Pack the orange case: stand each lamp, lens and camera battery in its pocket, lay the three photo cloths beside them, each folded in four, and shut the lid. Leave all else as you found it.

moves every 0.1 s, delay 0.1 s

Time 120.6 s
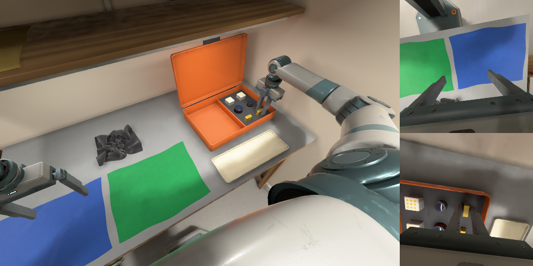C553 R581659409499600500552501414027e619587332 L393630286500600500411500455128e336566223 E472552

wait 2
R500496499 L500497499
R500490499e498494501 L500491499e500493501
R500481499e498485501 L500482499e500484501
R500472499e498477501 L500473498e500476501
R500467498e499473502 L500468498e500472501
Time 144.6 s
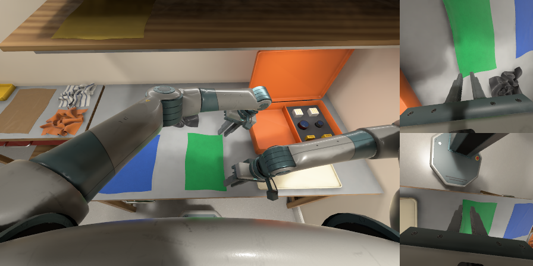C559 R526671294460592500408460498023e634586297 L525670355460592502409460508023e472589329 E500558

R500492503504483489500 L464489496496516490500e436495517
R500492503504481488504 L462489496496517489504e433494514
R501492504504481488500 L461490495495518489500e433494510
R501493505504481488505 L462490495495518489505e434496505
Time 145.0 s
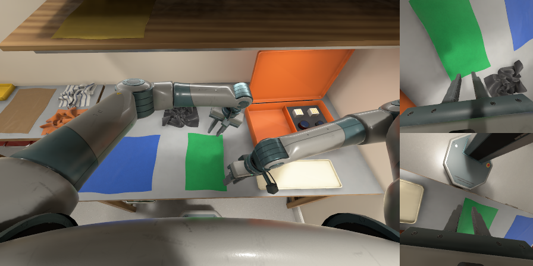C559 R527668296473596497407473476032e627582307 L513667354474596505408473530032e451588336 E500558

R501493505504481489500 L462490495495518489500e435494502
R500492505504481489504 L462490495495518489504
R501492505504481489500 L462490495495517489500
R500493506504481489503 L464491494496517490503
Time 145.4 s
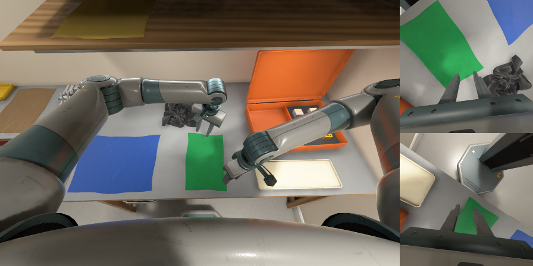C559 R528665298486599496412486454041e617577318 L500663353488599504415487550041e428586337 E500558

R499495508504481490500e467483525 L468492491496518491500
R498497511504480492500e471483521 L474495487497520492500
R496499515503479496500e479482515 L482499484498521494500
R495501518502479498500e486481512 L489503481499521497500
